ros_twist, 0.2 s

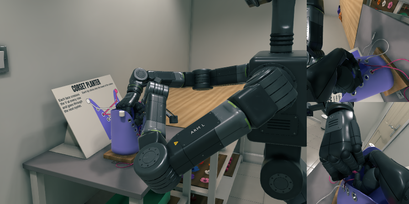R 513 17 128, -21 22 -95, 10 97 20, 0, tips 17 36 106, 19 53 108, 6 44 63, -10 42 56, -22 42 51. L 490 11 136, 67 -1 -74, 2 100 1, 0, tips 18 -37 107, 20 -52 108, 7 -44 64, -10 -41 57, -22 -41 52. Base. Camera 13 965 500, 39 -89 -25, -92 -40 1

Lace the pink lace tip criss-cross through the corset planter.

right_twist: {linear: {x: 0.000, y: 0.000, z: 0.000}, angular: {x: 0.00, y: 0.00, z: 0.00}}
right_gripper: {position: 0.000}
right_thumb: {thumb_x: 0.002, thumb_y: -0.015, thumb_z: 0.007}
right_index: {index_x: -0.004, index_y: 0.012, index_z: 0.008}
right_middle: {middle_x: 0.000, middle_y: 0.000, middle_z: 0.000}
right_ring: {ring_x: 0.000, ring_y: 0.000, ring_z: 0.000}
right_little: {little_x: 0.000, little_y: 0.000, little_z: 0.000}
left_twist: {linear: {x: 0.000, y: 0.000, z: 0.000}, angular: {x: 0.00, y: 0.00, z: 0.00}}
left_gripper: {position: 0.000}
left_thumb: {thumb_x: 0.000, thumb_y: 0.000, thumb_z: 0.000}
left_index: {index_x: 0.000, index_y: 0.000, index_z: 0.000}
left_middle: {middle_x: 0.000, middle_y: 0.000, middle_z: 0.000}
left_ring: {ring_x: -0.005, ring_y: -0.004, ring_z: -0.004}
left_little: {little_x: 0.000, little_y: 0.000, little_z: 0.000}
cmd_vel: {linear: {x: 0.000, y: 0.000}, angular: {z: 0.00}}
